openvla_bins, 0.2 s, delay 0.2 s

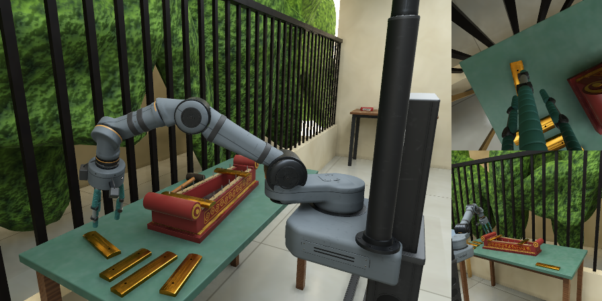R -386 205 987, -24 85 47, 27 -41 87, 65. Base. Camera 526, -1 -97 -24

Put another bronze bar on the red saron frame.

127 136 129 128 129 129 130 128 128 128
